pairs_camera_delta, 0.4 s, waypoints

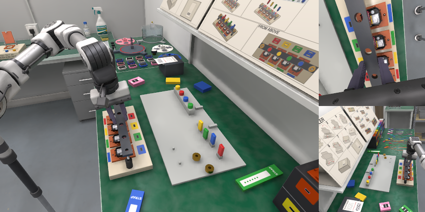R -133 40 643, 15 77 62, -95 29 -14, 28. Base. Camera 506, -2 -80 -59

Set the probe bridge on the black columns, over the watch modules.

position x=+0 y=+4 z=+3 rotation rx=+0.2 ry=+0.0 rz=+0.1 grip=-6
